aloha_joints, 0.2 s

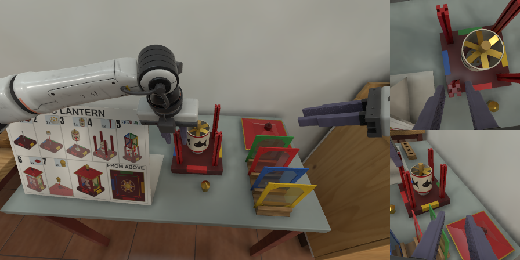R joints 50 89 -52 109 -55 46 -48, 492 -300 241, 50 64 -59, 79 -61 0, 36. L joints 85 25 -82 106 -107 93 76, 474 56 166, 26 -2 -97, -5 -100 0, 36. Torso joints 301. Base. Head 0 47. Camera 150 0 550, 69 0 -73, 0 -100 0
[1.485, 0.428, -1.440, 1.844, -1.876, 1.620, 1.333, 0.28, 0.876, 1.548, -0.904, 1.907, -0.954, 0.796, -0.837, 0.28, 0.301, 0.000, 0.000, 0.000, 0.003, 0.815]

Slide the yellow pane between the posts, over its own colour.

[1.506, 0.427, -1.422, 1.848, -1.850, 1.642, 1.335, 0.28, 0.875, 1.548, -0.904, 1.907, -0.953, 0.796, -0.838, 0.28, 0.301, 0.000, 0.000, 0.000, 0.001, 0.815]
